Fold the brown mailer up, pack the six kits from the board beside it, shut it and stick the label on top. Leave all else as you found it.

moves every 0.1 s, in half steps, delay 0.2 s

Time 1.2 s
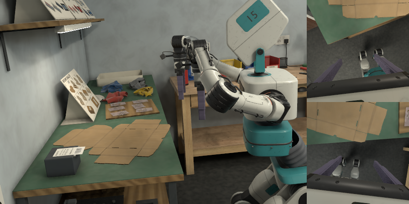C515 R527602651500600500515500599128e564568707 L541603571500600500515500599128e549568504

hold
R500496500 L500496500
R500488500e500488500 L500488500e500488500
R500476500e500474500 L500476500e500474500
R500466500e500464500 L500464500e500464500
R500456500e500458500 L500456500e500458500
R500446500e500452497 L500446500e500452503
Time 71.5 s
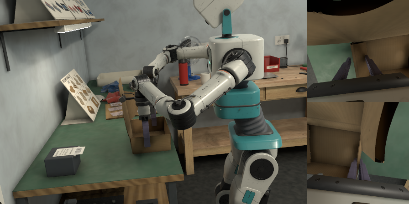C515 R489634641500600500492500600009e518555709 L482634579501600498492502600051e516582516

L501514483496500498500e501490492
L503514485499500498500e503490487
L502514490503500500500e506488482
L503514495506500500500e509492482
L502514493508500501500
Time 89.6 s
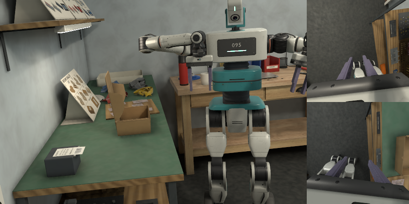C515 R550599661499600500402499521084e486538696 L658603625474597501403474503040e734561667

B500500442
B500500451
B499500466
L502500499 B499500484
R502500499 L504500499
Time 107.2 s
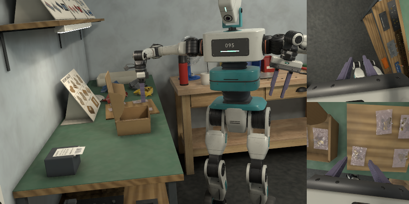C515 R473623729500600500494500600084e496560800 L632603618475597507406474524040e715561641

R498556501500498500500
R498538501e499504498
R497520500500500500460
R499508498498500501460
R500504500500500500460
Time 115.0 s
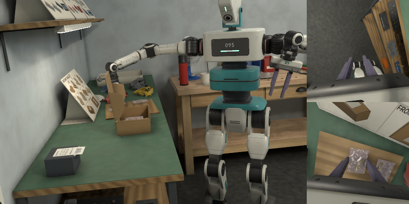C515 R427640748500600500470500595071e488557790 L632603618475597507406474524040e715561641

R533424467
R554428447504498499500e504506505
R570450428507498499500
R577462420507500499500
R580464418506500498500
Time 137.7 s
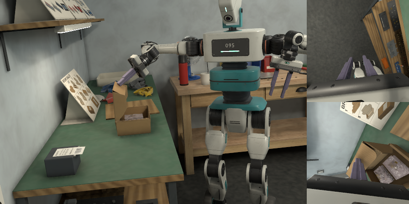C515 R445586676429551453543586528000e484553782 L632603618475597507406474524040e715561641

R473488483519528463540e468472409 Le502500499
R477488488519534458540e475460401
R478488492518538456500
R483498496514538454504
R492502499508536454500
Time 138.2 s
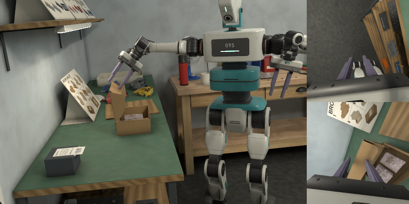C515 R438585673439577479572564526058e478548765 L632603618475597507406474524040e715561641

R500504503506534454500
R503506500506522454500
R502508496504508455500
R500508494502500456500
R503506495502500462491
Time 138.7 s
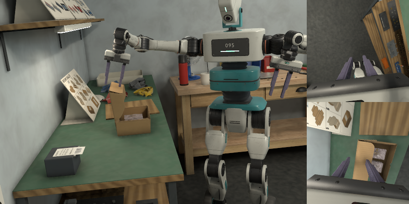C515 R438586674477597499597523506062e477541744 L632603618475597507406474524040e715561641

R513502497500500479500
R520500499
R513500503500500500500
hold
hold
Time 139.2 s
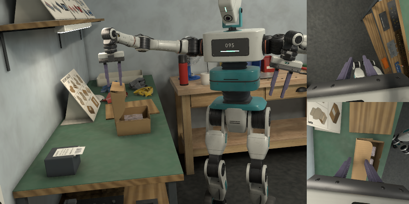C515 R441586673500600500600500507053e479540734 L632603618475597507406474524040e715561641

R524510498
R549520496501498502500
R560528497
R561534501500498500505
R558544504499500498500
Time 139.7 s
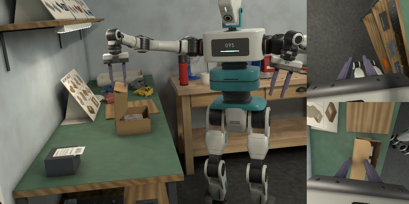C515 R448589673499600500600501508054e478541737 L632603618475597507406474524040e715561641

R551550504499500498510
R545554504500500506500e498510528
R541556505500500516500
R538560505500500528500
R534566506501500538500
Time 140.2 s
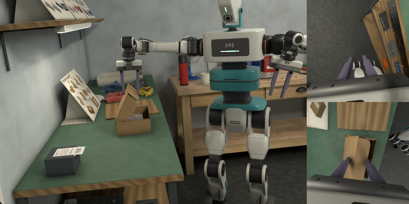C515 R461600673494600499600506508065e477545746 L632603618475597507406474524040e715561641

R524554504496500542500
R518548503497500539497
R513542503498500535496
R508538501499500527509
R503532500502500493500
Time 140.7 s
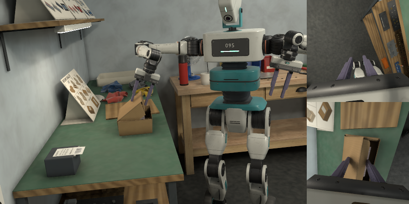C515 R469614674458591497590542507065e476549749 L632603618475597507406474524040e715561641

R498524501505500459513
R500516500505500444500
R507512499504500442507
R510512499501500452500
R508512501500500466500
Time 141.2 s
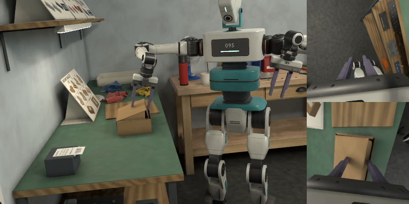C515 R471620674479598499597521508082e476551749 L632603618475597507406474524040e715561641

R506514500500498479500
R503514500503500487500
R502510499
R500506500500500497500
hold
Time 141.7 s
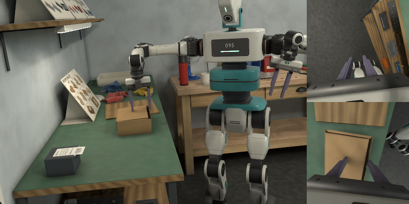C515 R472623674503600500600497508082e476552749 L632603618475597507406474524040e715561641

hold
R500464500
R500430500
R499444498
hold
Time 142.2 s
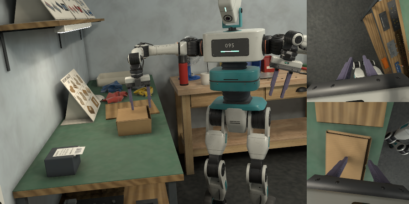C515 R472618674504600500600496508082e476552749 L632603618475597507406474524040e715561641

hold
hold
B500500501
B500500511
R500500500 B500500526
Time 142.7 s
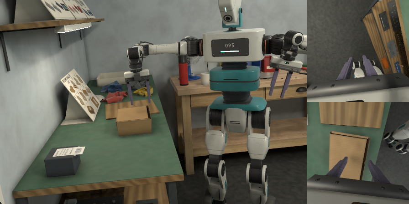C515 R472614674504600500600496508082e476550749 L632603618475597507406474524040e715561641

B500500536
R503498497 L503500500 B500500533
B500500518
R497500503 L497500500 B505500504
B517500498
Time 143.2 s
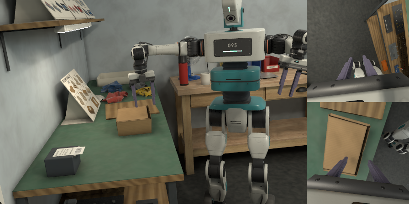C515 R479613660504600501598496518082e476550736 L644603620474597504405474514040e723561650

B531500499
B543500500
B552500501
B558500500
B561500500
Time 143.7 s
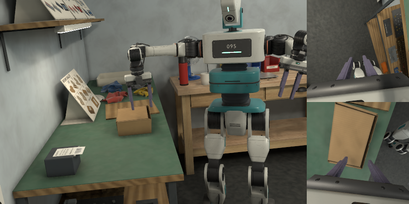C515 R474613647503600500598497518082e472550724 L639603606474597504405474515040e719561640

B560500500
B555500501
R501500502 B548500501
B538500500
B526500500
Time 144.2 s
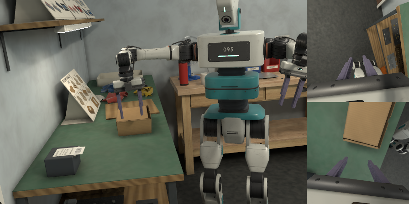C515 R464614616504600501598496518082e461550693 L628603575475597505404474514040e709562609

B512500500
B502500497
B499500490
B499500480
R497502500 B500500471
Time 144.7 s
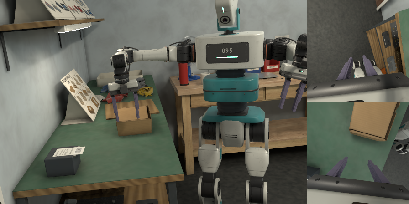C515 R460613608504600501598496517082e457550682 L625603566475597505405474515040e705562597

B501500462
L498500501 B501500454
B500500446
R498500501 B500500440
B500500434
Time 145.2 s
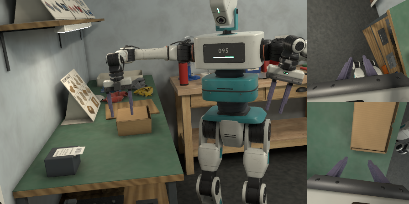C515 R451614628504600500600496503082e458550699 L608603564475597508408474528040e694562585

B500500429
B500500425
R501500502 L498498501 B500500422
B500500421
L500500500 B500500420
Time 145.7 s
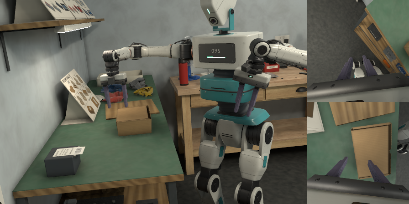C515 R443613664504600499598496480082e468550734 L580603564478597514417474549040e666562563

R500500500 B500500420
B500500422
B500500425
L500500500 B500500429
B500500434
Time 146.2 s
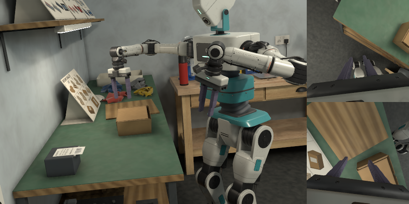C515 R445614715503600498586496448082e489550771 L542603576484597520438474574040e626562547

B500500440
B500500446
R499500498 B500500453
L502500499 B500500462
B500500471
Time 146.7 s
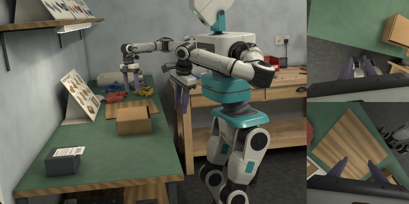C515 R457614749502600497571496430082e514550794 L519603591489597523457474586040e592562544

R500500497 B500500479
B500500488
R499500498 L502500499
hold
hold
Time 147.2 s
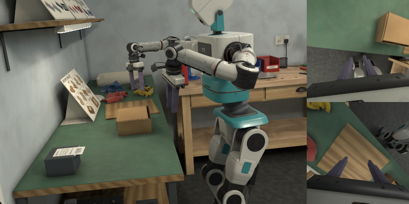C515 R463614761502600497565496424082e526550801 L511603598491597524464474590040e579562545

hold
R500500500
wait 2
L452508477507482512500
L405518455514462523500
L388522445516454526500
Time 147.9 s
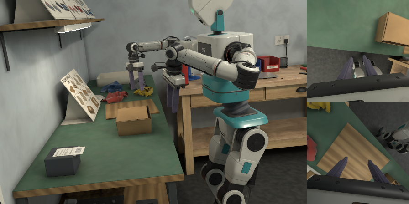C515 R463614760502600497565496424082e526550801 L510603598489596525463473589040e579561545

L387520443516454528497
L386518442516454528507
L386516442516454528500
L386516439514454530500
L388518438514454530500
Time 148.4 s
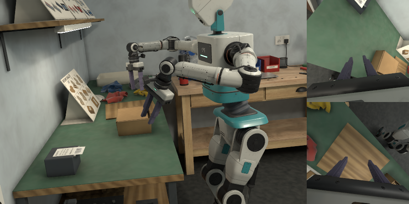C515 R463613760502600497565496424082e526550801 L480609583456586528440449562038e581565545

L389518439517454530500
L389516439516454528500
L390516438514454530500
L392516437514452530500e454534526
L392516434516452528500
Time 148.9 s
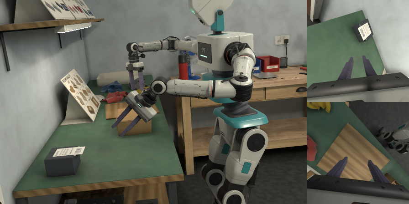C515 R463613760502600497565496424082e526550801 L450613566427567514437427525037e575573548

L399512439515456527500
L439510462510472518500
hold
L497498497
hold
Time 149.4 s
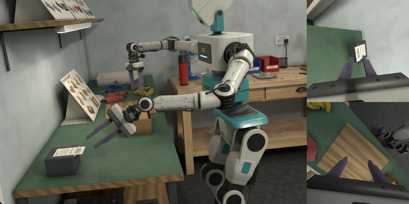C515 R463614760502600497565496424082e526550801 L428617553414551495450414496037e561582557

hold
L500500500
L497502500
L482516494
L465528493500502500500
L456522495
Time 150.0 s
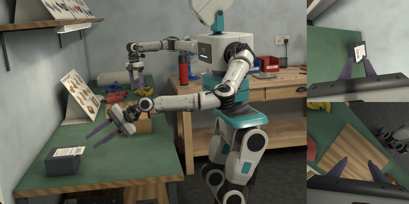C515 R463613760502600497565496424082e526550801 L427617553414550494450413496037e561583557

L459510495
L471502496
L483500499
L492500499
hold
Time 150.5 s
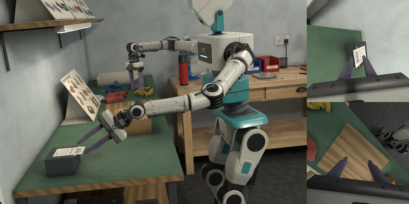C515 R463614760502600497565496424082e526550801 L418621551414550495450413497037e550582564

hold
L500498500498500501463
hold
hold
L500502500
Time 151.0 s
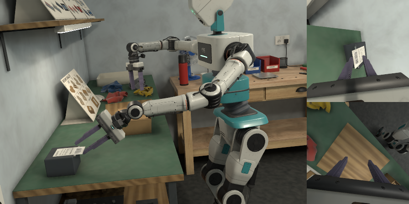C515 R463614760502600497565496424082e526550801 L416621551413550495450413497037e549582565

hold
hold
L503496500
L503462500
L501420502
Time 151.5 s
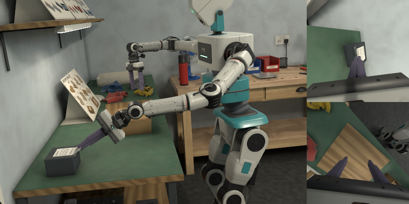C515 R463614760502600497565496424082e526550801 L416621551413549494451413497000e549582565

L501396502
L504404507
L513428534
L523454564
L531478581
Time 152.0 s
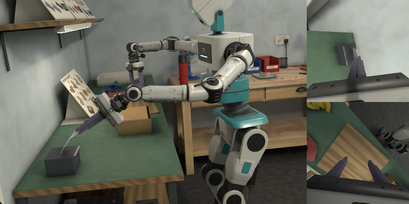C515 R463614760502600497565496424082e526550801 L417602552413550494451413497000e550575561

L533496590502500499500
L535504591
L534504594500500500500
L534504594
L534504594
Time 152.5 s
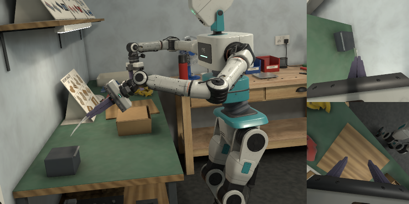C515 R463614760502600497565496424082e526550801 L425596573414550494450413497000e555576558

L536504593
L535504591
L533504592
L533504592
L534504594500498500500
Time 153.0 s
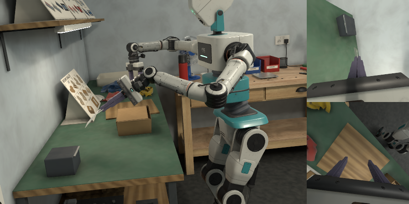C515 R463613760502600497565496424082e526550801 L435597599413550494450413497000e554582562

L536504593
L536504593
L535502591e459482532
L534502594e450450524
L535502591e446444532
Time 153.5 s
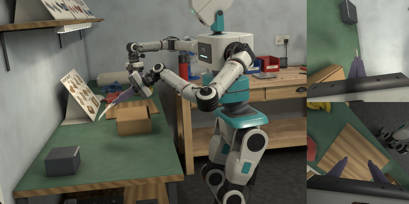C515 R463614760502600497565496424082e526550801 L445597624413550493451413496000e546587571

L535504591e448456544
L535504591e449466558
L536504593e453476568
L536502593e454470575
L536504593e455456580
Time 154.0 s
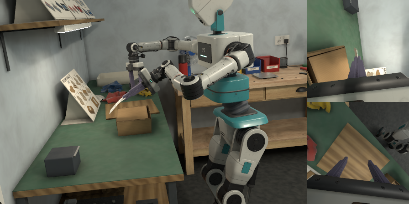C515 R463614760502600497565496424082e526550801 L454598650413549493451413496000e532576582

L532504585e461444577
L520502551e479464549
L507500515
hold
L500500500502500499500
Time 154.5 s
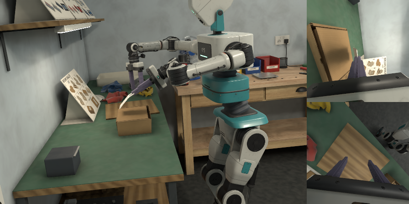C515 R463614760502600497565496424082e526550801 L463599672413549493451413496000e521565601

hold
hold
L502522499e498492501
L504542499e498492504
L506542500e497486505
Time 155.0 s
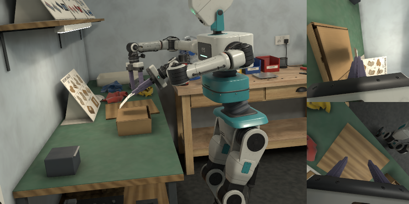C515 R463614760502600497565496424082e526550801 L463599672414550493450413496000e521565601

L507534502e496484508
L514532501e496484511
L523536502e495482512
L523538502e496488517
L517538501e496488517
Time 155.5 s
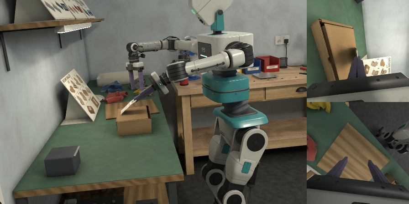C515 R463613760502600497565496424082e526550801 L465609672413550493451413496000e520562603

L511532501e496486517
L506522500499500498514e497496513
L503512500499500498508e499500508
Le500500503
hold
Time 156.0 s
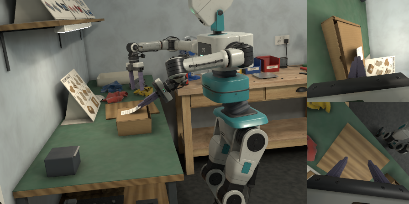C515 R463614760502600497565496424082e526550801 L469618672413550493451413496000e519559607

hold
hold
hold
hold
L511500501e498490504
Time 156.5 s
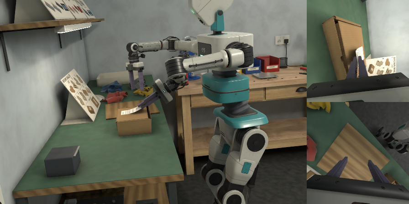C515 R463613760502600497565496424082e526550801 L469619672414550493450413496006e519559607

L524500504e497486515
L534498503e497480521
L538498502e496474524
Re500498500 L525490502e499470517
L502482499e500466506
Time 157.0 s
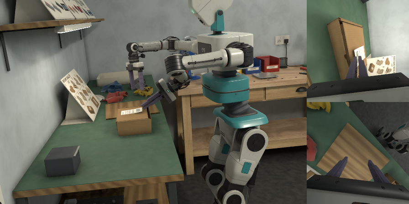C515 R463613760502600497565496424082e526550801 L474618673414550493450413496006e519556609

L463486497e502452509
L430494494500498500494e503460503
L414502494
L413510492
L415514493
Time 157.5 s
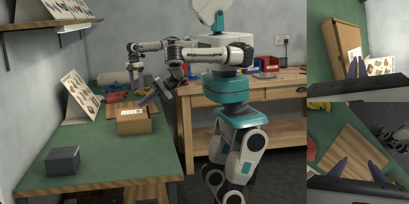C515 R463614760502600497565496424082e526550801 L467616672414550492451413496006e519546612

L421514493
L452518496
L484524500
L500522500
L500514500
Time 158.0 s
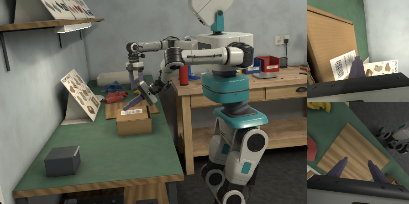C515 R463614760502600497565496424082e526550801 L449620670414550492450413496000e519548612

hold
L500504500
L502496499
L508488501
L531486503
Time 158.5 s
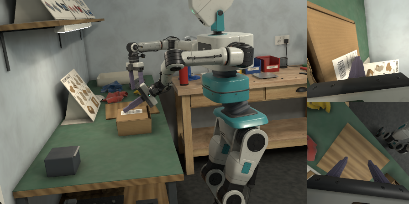C515 R463614760502600497565496424082e526550801 L449621671413549492451413496000e518550612

L552492503
L545506504
L525516502500500500500
L511518501e499504508
L504514502
